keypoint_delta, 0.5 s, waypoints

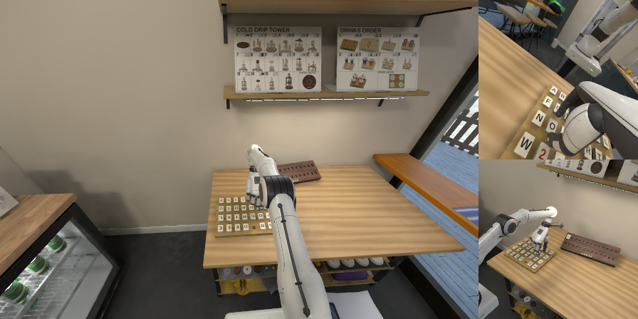R 116 745 638, 1 100 -1, 7 -1 -100, 24, tips 21 35 177, 21 99 178, 9 62 105, -14 57 94, -30 56 85. Base. Camera 805, 0 57 82, 100 0 0

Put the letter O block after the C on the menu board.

R500522501500500503502499494t500500500i500499500m500501500r500500499l500500500 B500500500
